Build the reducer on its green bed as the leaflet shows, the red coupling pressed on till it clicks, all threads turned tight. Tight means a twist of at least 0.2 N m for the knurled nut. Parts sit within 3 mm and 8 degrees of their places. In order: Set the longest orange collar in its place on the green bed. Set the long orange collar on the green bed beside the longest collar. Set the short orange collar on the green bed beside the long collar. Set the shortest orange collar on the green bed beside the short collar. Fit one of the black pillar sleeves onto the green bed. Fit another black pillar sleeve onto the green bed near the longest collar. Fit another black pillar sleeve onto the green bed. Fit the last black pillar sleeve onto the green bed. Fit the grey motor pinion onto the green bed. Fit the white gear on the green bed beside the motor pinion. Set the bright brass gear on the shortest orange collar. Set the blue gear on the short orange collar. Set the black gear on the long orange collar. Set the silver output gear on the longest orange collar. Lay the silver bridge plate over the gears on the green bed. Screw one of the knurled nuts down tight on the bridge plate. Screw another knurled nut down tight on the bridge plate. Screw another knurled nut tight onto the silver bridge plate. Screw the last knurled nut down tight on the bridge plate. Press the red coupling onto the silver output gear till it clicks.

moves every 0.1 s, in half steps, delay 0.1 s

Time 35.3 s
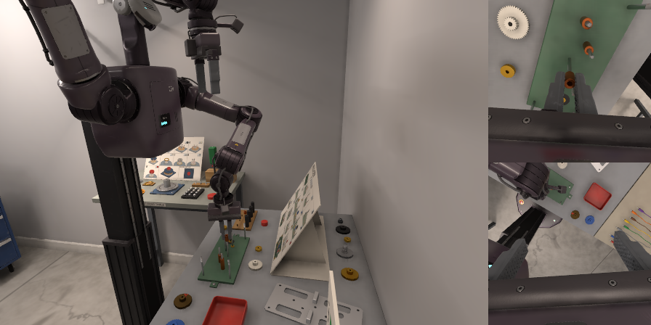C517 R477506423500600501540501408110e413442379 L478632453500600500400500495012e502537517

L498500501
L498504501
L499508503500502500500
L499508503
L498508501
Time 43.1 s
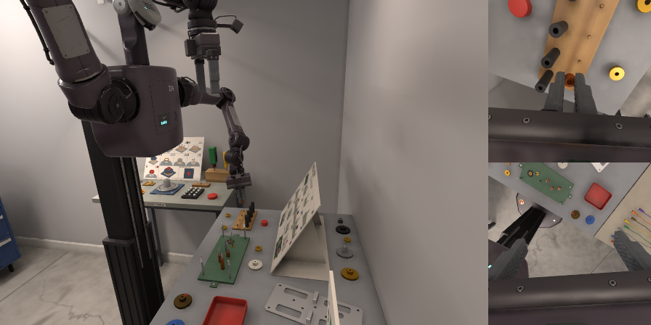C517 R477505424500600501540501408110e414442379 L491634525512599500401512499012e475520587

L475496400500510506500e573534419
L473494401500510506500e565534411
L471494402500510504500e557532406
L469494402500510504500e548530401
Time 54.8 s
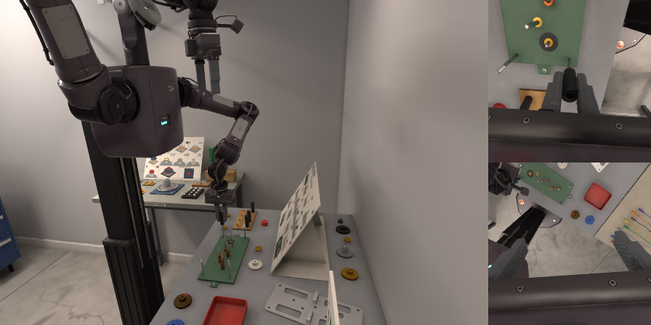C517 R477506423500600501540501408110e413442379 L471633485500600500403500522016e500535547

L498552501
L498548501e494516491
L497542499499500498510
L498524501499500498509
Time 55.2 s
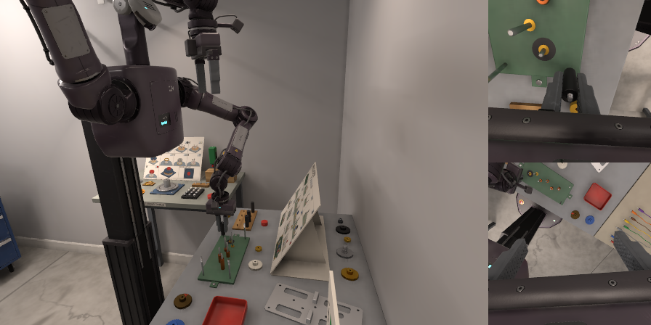C517 R477506424500600501540501408110e413442379 L471645485500600500403500522016e498540546

L498506501
hold
hold
hold
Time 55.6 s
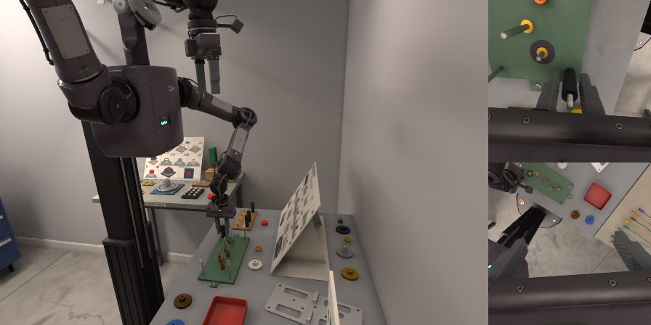C517 R477506423500600501540501408110e414442379 L471648485500600500402500522025e497541545

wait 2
L498466501
L498430501
L501410504
L505408513500500500505e513452516
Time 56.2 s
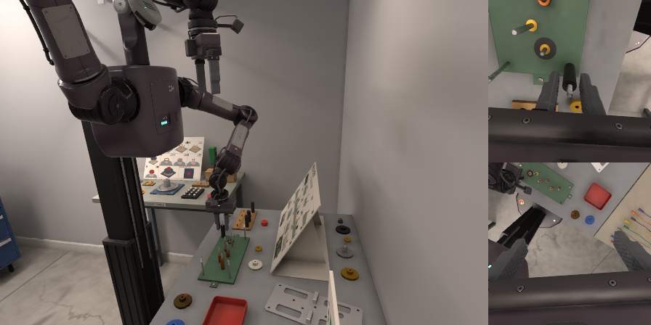C517 R477506423500600501540501408110e414442379 L471640485500600500402500522025e498539547

L523430540
L540462568
L550490586
L552506591
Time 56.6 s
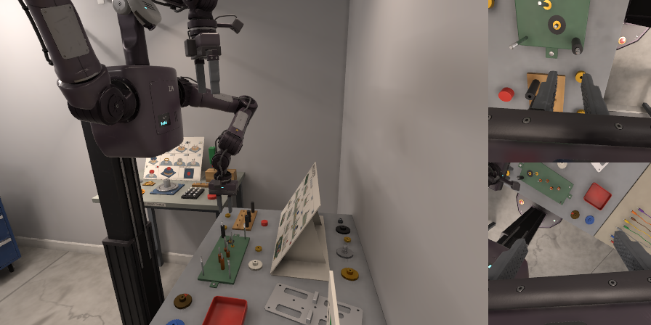C517 R477506423500600501540501408110e413442379 L476625492500600499402500522030e498528558

L552512591
L551512589e447470571
L552510587e450470559
L552510585e453474549
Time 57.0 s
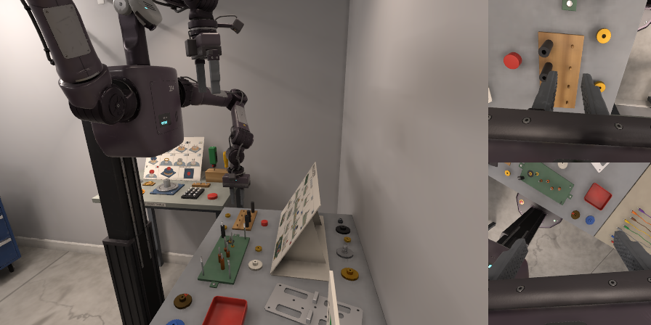C517 R477506424500600501540501408110e413442379 L488627513500600500402500522030e486521578

L552510585
L547512580
L534518557
L518522534
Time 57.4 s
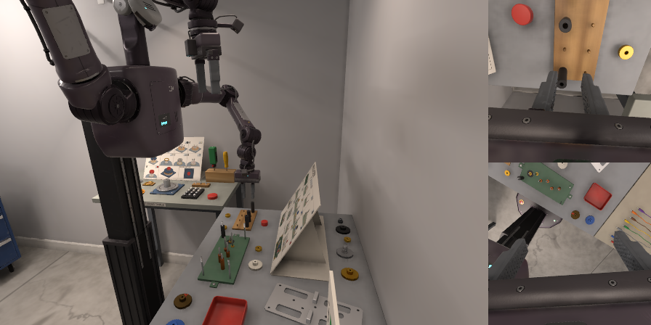C517 R477506424500600501540501408110e413443379 L500630531500600500402500522030e476517587

L508514514
hold
hold
hold
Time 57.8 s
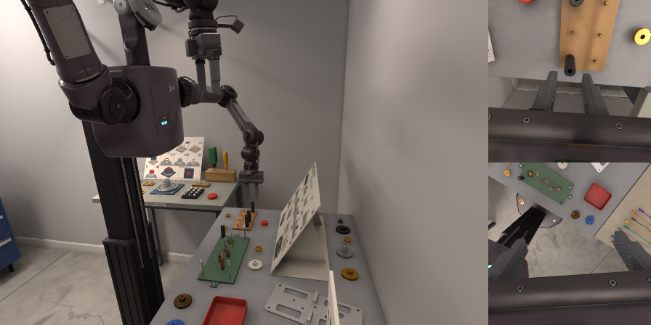C517 R477506424500600501540501408110e413443379 L503634536500600500402500522030e475517588

hold
hold
hold
L497500497
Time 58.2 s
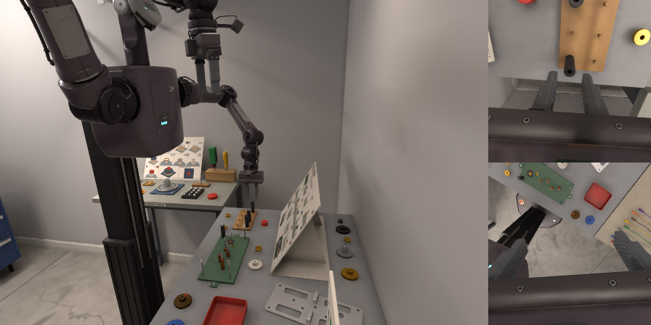C517 R477506424500600501540501408110e413443379 L503633536500600500403500522030e475517588

hold
hold
hold
L499518498
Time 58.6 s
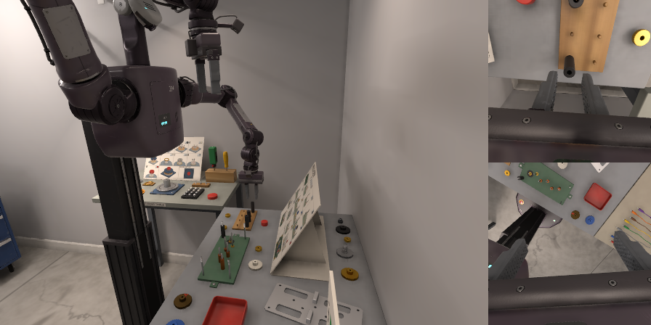C517 R477506424500600501540501408110e413443379 L503634536500600500402500522030e475517588

L499538498
L497546499
L498544501
L497540499
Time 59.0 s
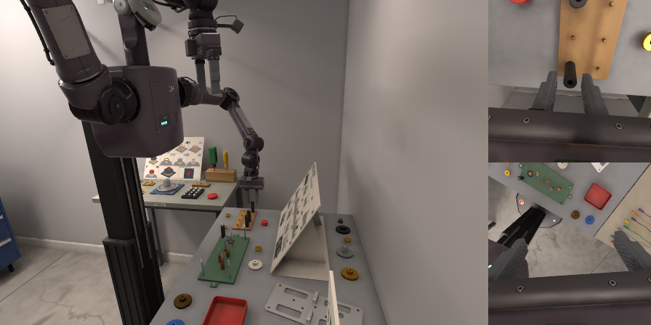C517 R477506424500600501540501408110e413443379 L503641536500600500403500522030e478520585

L497532499
L497518499
hold
hold
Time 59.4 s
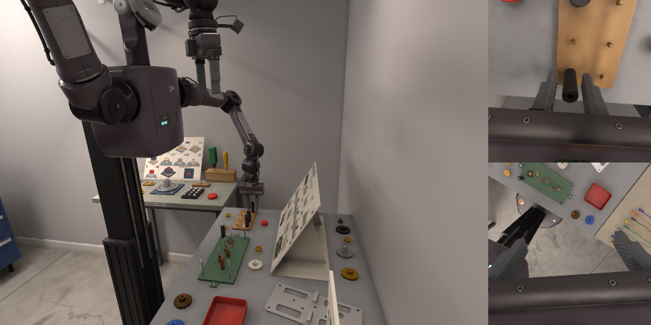C517 R477506424500600501540501408110e413443379 L503648536500600500403500522030e480524583

L497498499500500500470
hold
hold
hold
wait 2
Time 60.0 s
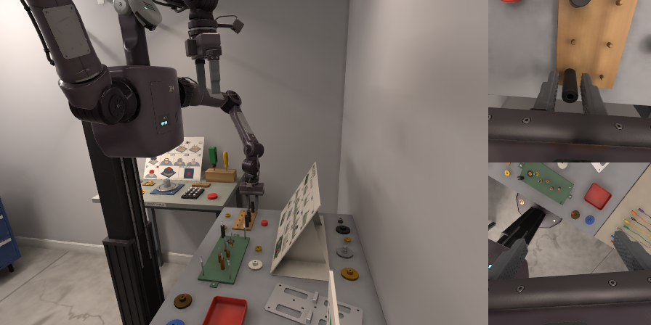C517 R477506424500600501540501408110e413443379 L503648536500600500403500522020e480524583

hold
hold
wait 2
L497464499e497478508
L496430495
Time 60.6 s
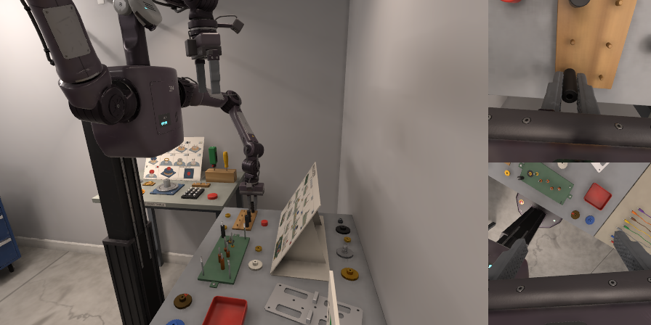C517 R477506424500600501540501408110e413443379 L503647536500600500403500522016e480524583

L488418477500498500500
L479424454503496501500
L470450430503494501500
L463478407500494500500
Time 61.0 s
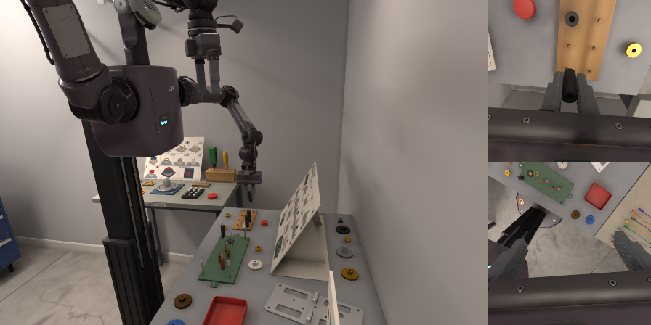C517 R477506424500600501540501408110e414442379 L500631529500600500402500520016e477517586

L460492400500494500500e560520441
L458494401500494500500
L458494401500492500500
L456494401500492500500
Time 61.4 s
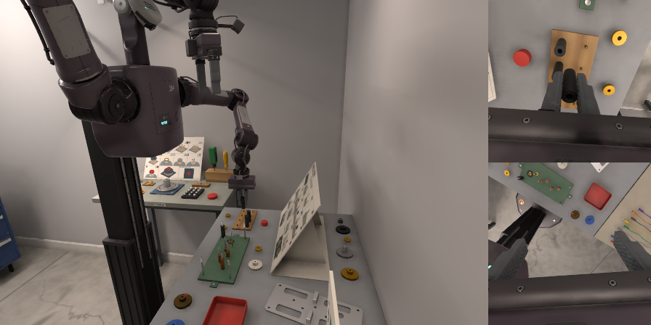C517 R478506424500600501540501408110e414442379 L491629507500600500401500515016e489522574

L457492403500494500500
L457492403500494500500e541530399
L458494402500492500500e536524393
L460494400500492500500
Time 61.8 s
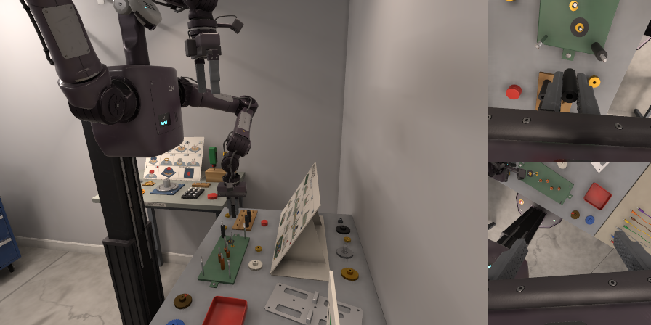C517 R477506424500600501540501408110e413442379 L482628486500600500401500510016e499529554

L458494401500492500500e518518385
L457494403500494500500e514500380
L458492402500494500500e508484376
L457492403500492500500e497486380
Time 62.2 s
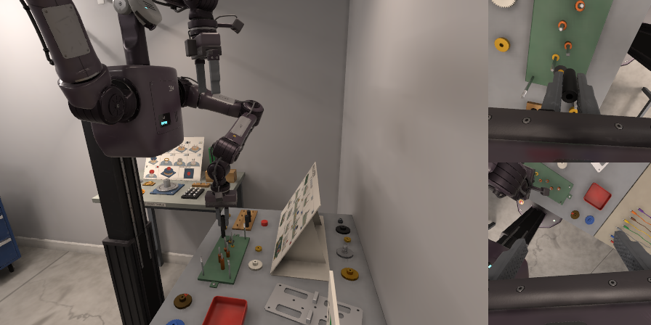C517 R477506423500600501540501408110e413442379 L473627464500600501400500505016e504532528

L457494403498492501500e486482385
L459494404497494499500e475490396
L460492406499494498500e467502408
L461496414500494500500e461510419
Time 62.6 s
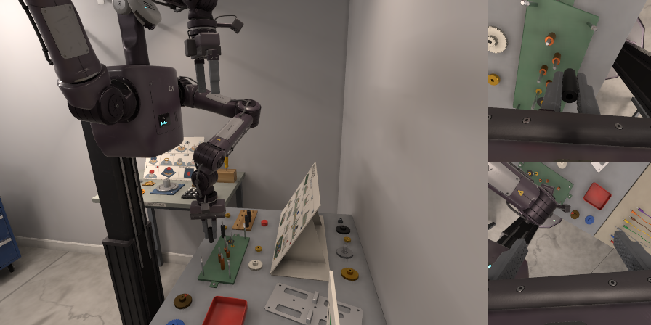C517 R477506423500600501540501408110e413442379 L464625442500600500400500499016e501529502

L471506438498496501500
L483516464
L492514486
L497504499500498500500
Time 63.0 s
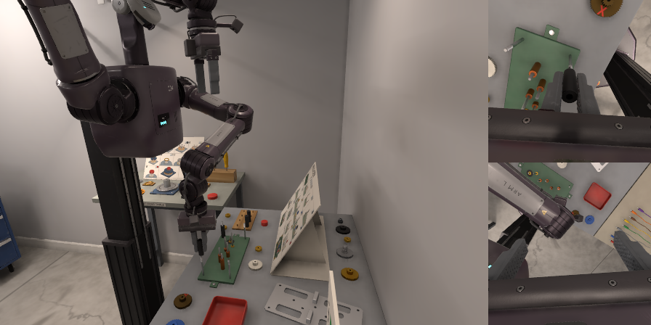C517 R477506423500600501540501408110e414442379 L459627429500600500400500496016e494532489

hold
hold
hold
hold
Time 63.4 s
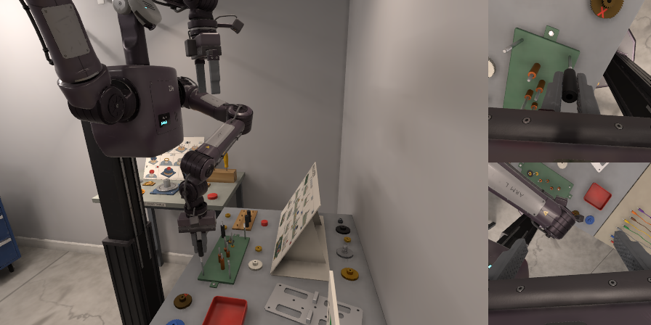C517 R477506423500600501540501408110e414442379 L459628429500600500400500496016e493532488

L500498504
L500498506
hold
hold
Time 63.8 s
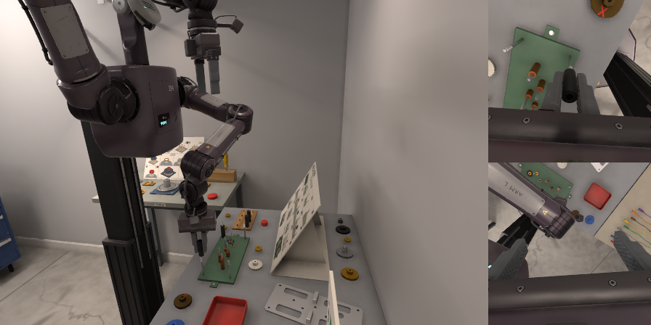C517 R477506423500600501540501408110e414442379 L459628430500600500400500496016e493532489

hold
hold
L496502501
L496506501
L497508503
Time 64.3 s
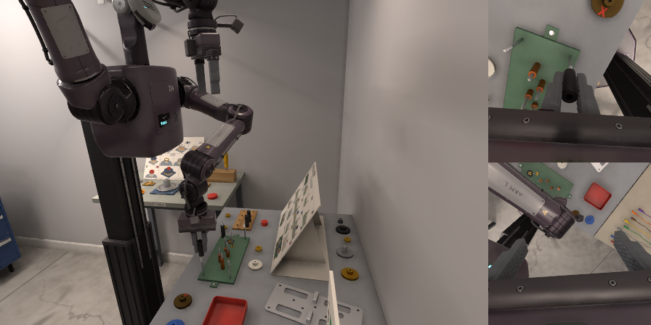C517 R477506423500600501540501408110e414442379 L459628430500600500400500496016e493532489

L497508503
L497508503499500498500
L499506503
L498506501
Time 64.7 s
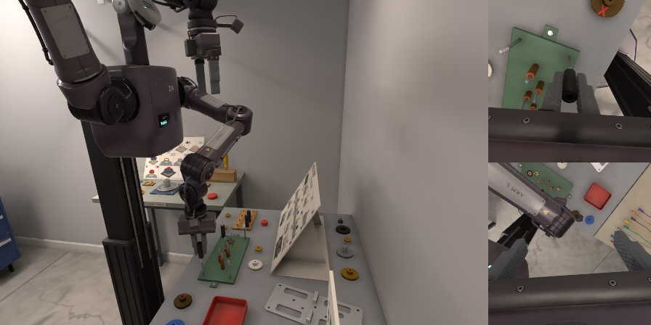C517 R477506423500600501540501408110e414442379 L458630430500600500400500496016e492533488

hold
hold
hold
L499522503
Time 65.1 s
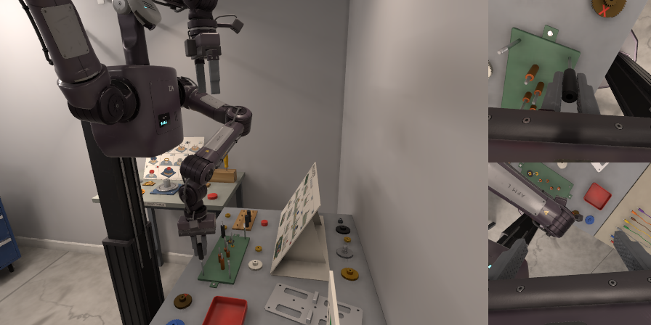C517 R477506423500600501540501408110e414442379 L458631430501600500400501496016e492534488

L499546503
L499554503
L498552501
L498548501e483538507
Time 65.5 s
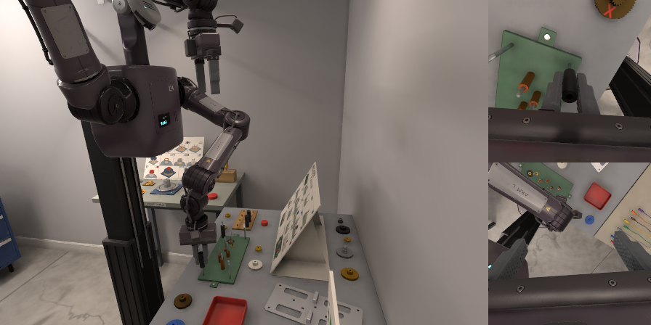C517 R477506423500600501540501408110e414442379 L458640430500600500400500496016e490538488

L498542501500500500510e481542512
L498524501500500500509e488526507
hold
hold
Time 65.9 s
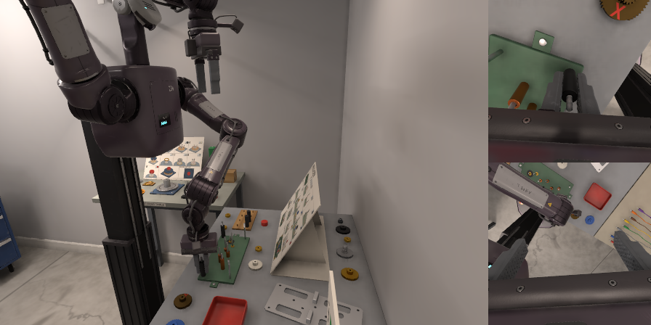C517 R477506423500600501540501408110e414442379 L458648430500600500400500496018e487545489

L499500503
hold
hold
hold
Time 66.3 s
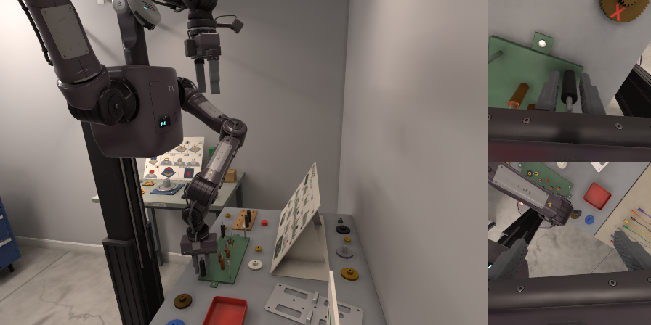C517 R477506423500600501540501408110e413442379 L458648430500600500400500496025e487545489

hold
L499466503
L499432503
L500410504
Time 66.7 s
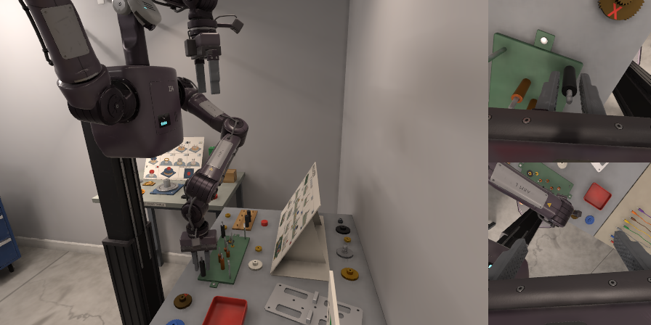C517 R477506423500600501540501408110e414442379 L458643430500600500400500496025e488544490

L503406512500500500505e530456511
L516428541e545436525
L531458572e552428544
L541484591e547452567
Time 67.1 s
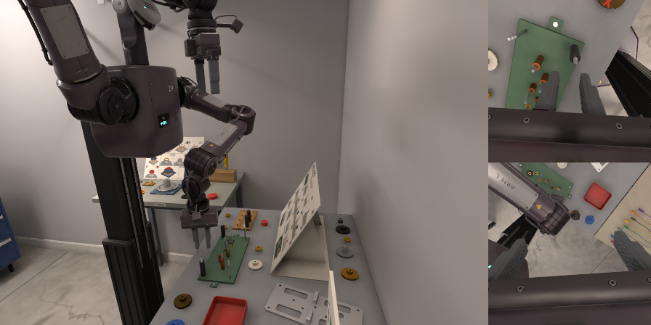C517 R477506423500600501540501408110e414442379 L461626436501600500400501496025e495534493

L542500598e538474584
L542508598
L541508596
L540506594e514494604
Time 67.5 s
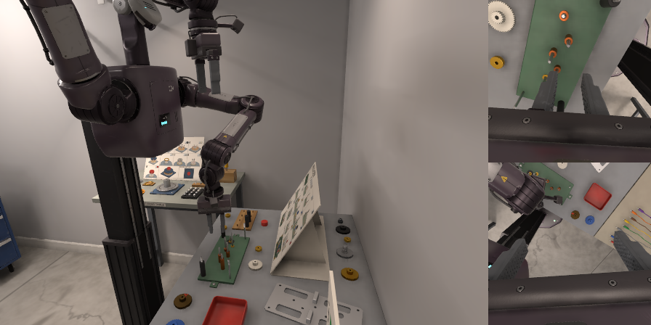C517 R477506423500600501540501408110e414442379 L471626456500600500400500496030e504526511

L540506594
L540508594
L541508596
L543506595e486474598
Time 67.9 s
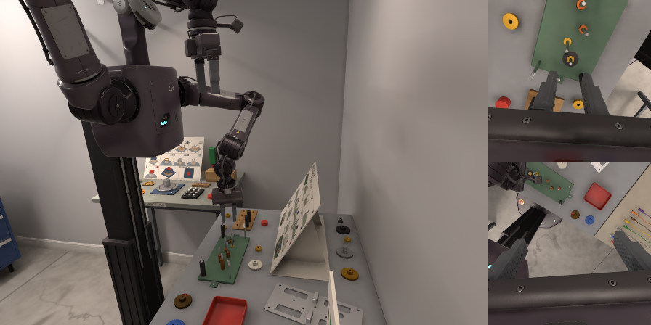C517 R477506423500600501540501408110e413442379 L480628477500600500400500496030e506524534

L543506595e479470593
L540508594
L539508592
L541506591e451494591
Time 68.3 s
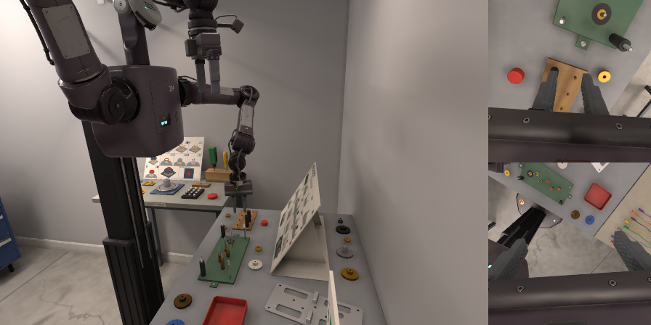C517 R477506424500600501540501408110e413442379 L490629498500600500400500496030e501518556

L538506584
L525516563
L515522537
L506514515
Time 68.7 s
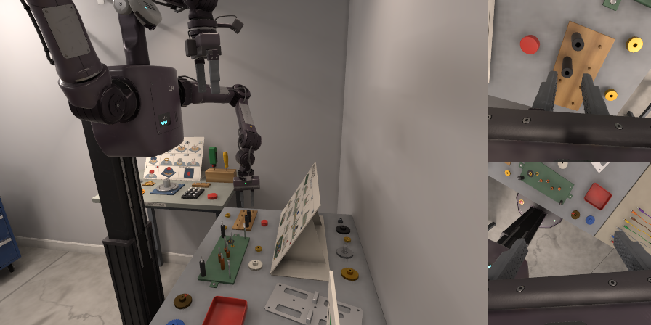C517 R477506424500600501540501408110e414442379 L497632513500600500400500496030e492517572

L501504502500500500500
hold
hold
hold
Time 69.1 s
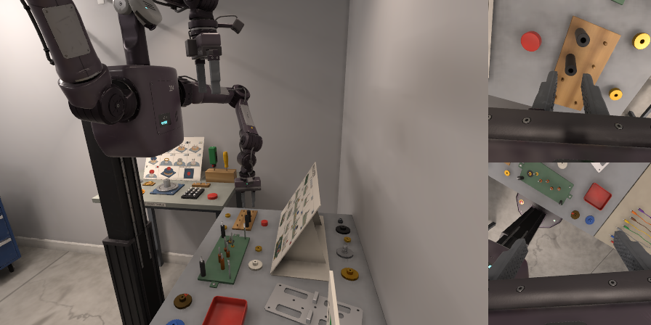C517 R477506424500600501540501408110e414442379 L498634515500600500400500496030e491517573

hold
L497498497
hold
L499498496
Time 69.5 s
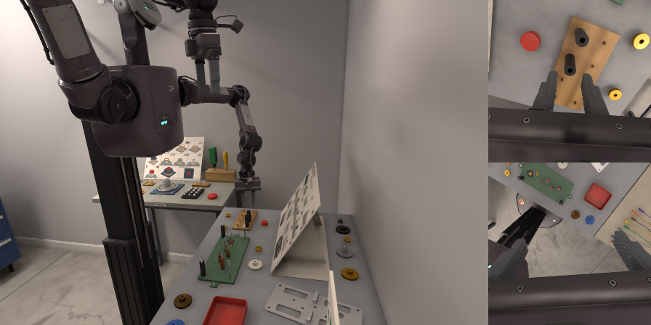C517 R477506424500600501540501408110e414442379 L498634515500600500400500496030e491517573

hold
hold
hold
L497520499
L497540497
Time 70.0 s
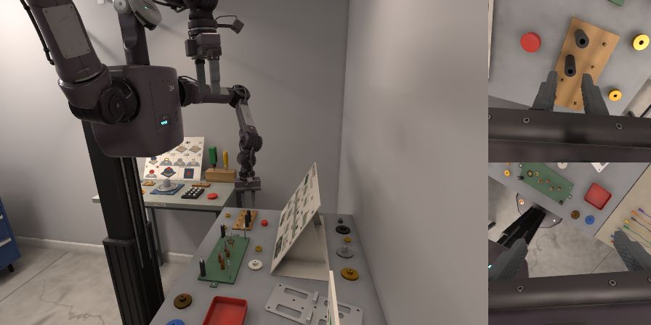C517 R477506424500600501540501408110e414442379 L498634515500600500400500496030e491517573

L497546499e499540487
L497544499
L497540499
L498534501
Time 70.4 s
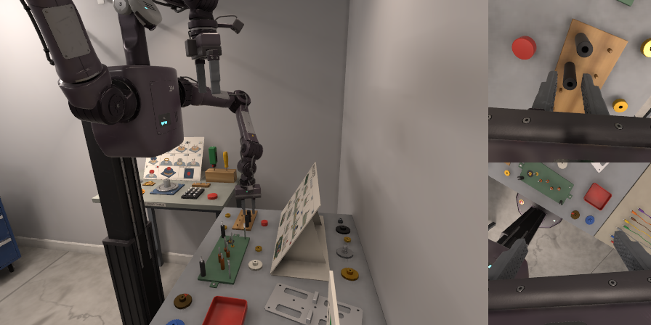C517 R477506424500600501540501408110e414442379 L498643514500600500400500496030e491524571

L498520501
L497504499
hold
L498498501500500500470
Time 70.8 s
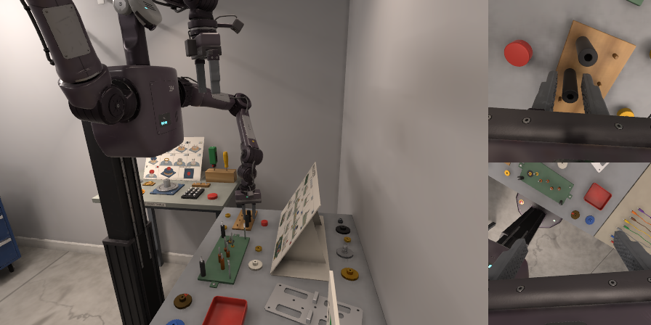C517 R477506424500600501540501408110e413442379 L498648514500600500400500496030e492527569

hold
hold
L497498499
hold
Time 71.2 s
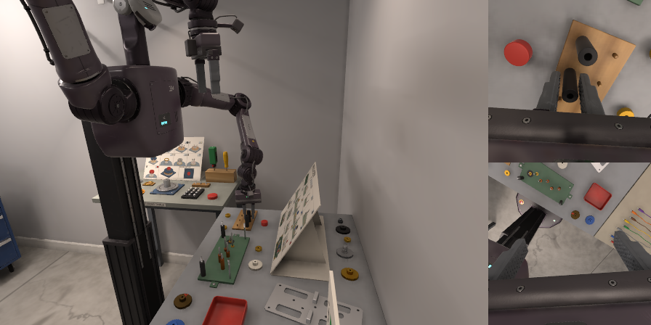C517 R477506424500600501540501408110e413442379 L498648515500600500400500496017e492527569

hold
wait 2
L497470499
L499440496
L497424488500504500500
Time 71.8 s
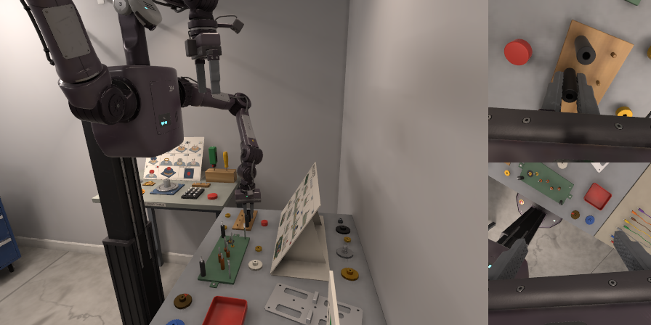C517 R477506424500600501540501408110e413442379 L498646514500600500400500496015e491526570

L493422473500506500500e510464498
L491440445502510499500e530480466
L487464421503516501500e544502437
L487478408501520502500e547508423
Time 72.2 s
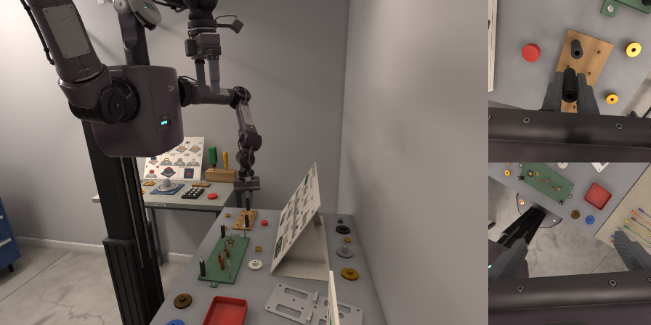C517 R477505424500600501540501408110e414442379 L497630508501600500400501501015e493519570

L487482408500520500500e542508416
L486482411500520500500e535508417
L485486420500518500500e528508420
L488500442499512498500
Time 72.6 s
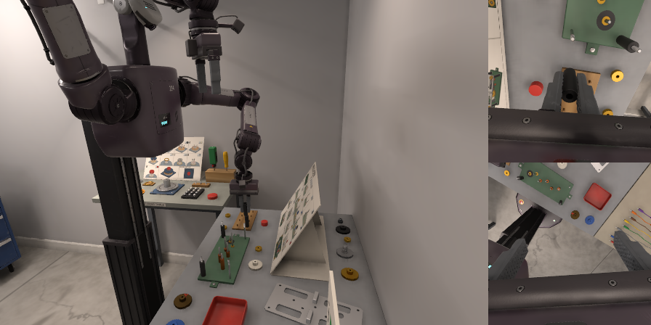C517 R478506423500600501540501408110e414442379 L495627490500600500401500514015e502521552

L494514468499506498500
L497512488498502501500
L499504498
hold
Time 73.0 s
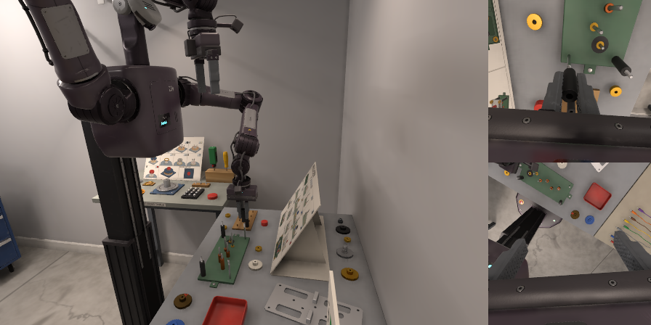C517 R477506423500600501540501408110e413442379 L493627479500600500402500522015e504523543

hold
hold
hold
L498500501
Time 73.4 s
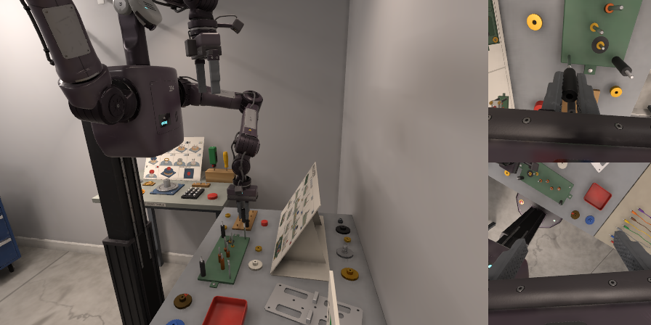C517 R477506424500600501540501408110e413442379 L493628479500600500402500522015e504523544

L499504503
L499508503
L499508503
L498508501
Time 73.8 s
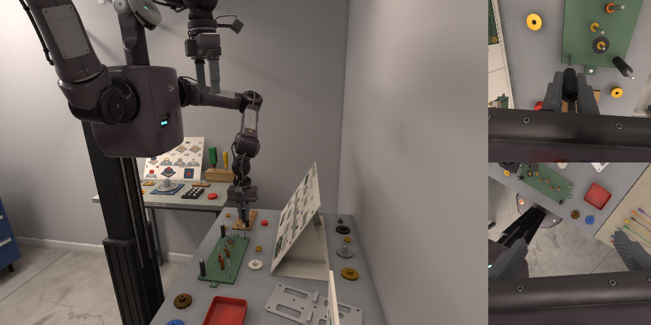C517 R477506423500600501540501408110e413442379 L493628479500600500402500522015e504524544

L498508501
hold
L498502501
hold
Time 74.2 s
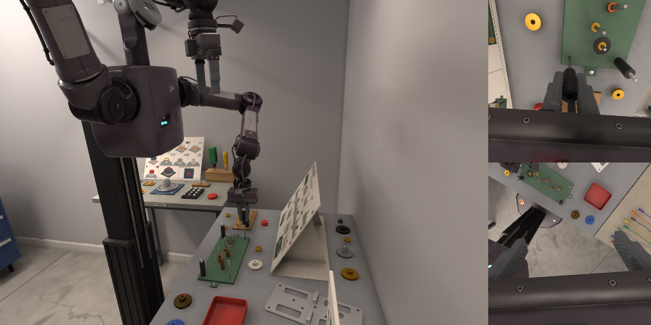C517 R477506423500600501540501408110e413442379 L493630480500600500402500522015e504525543

hold
hold
L498520501
L498544501
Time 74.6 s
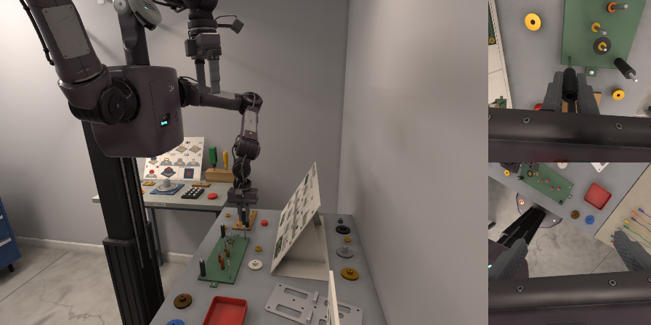C517 R477506423500600501540501408110e413442379 L493631480500600500402500522015e504525543

L498554501
L498552501
L498550501e497520482
L498542501499500498510e497518482
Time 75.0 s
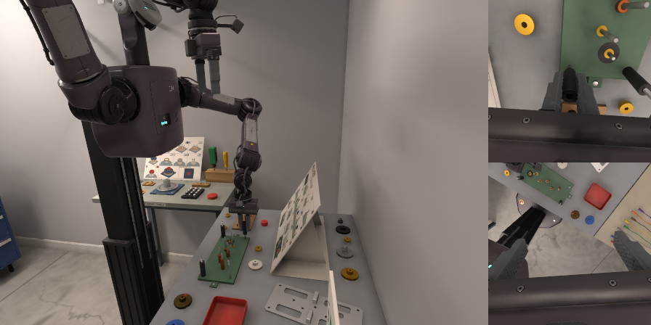C517 R477506423500600501540501408110e413442379 L493642480500600500402500522015e503531541

L498522501
L497506499500500500500
hold
hold
